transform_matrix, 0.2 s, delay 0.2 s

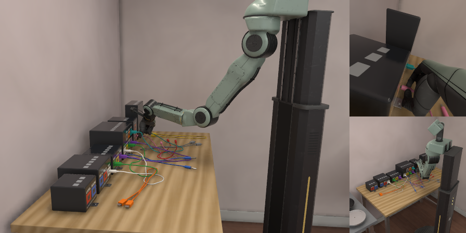R 526 -574 34, 33 -13 -94, -35 -94 1, 0, tips 21 42 129, 25 66 131, 8 55 76, -13 51 68. Base. Camera 646 1164 525, -18 -96 -20, -98 18 1
matrix: 0.876 -0.353 0.329 0.526 -0.328 -0.936 -0.129 -0.574 0.354 0.005 -0.935 0.034; gripper: 0.000; thumb: 0.021 0.042 0.129; index: 0.025 0.066 0.131; middle: 0.008 0.055 0.076; ring: -0.013 0.051 0.068
base: 0.000 0.000 0.000

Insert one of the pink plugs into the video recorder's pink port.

matrix: 0.894 -0.287 0.344 0.532 -0.268 -0.958 -0.104 -0.577 0.360 0.001 -0.933 0.035; thumb: 0.025 0.064 0.116; index: 0.029 0.045 0.117; ring: -0.013 0.052 0.068
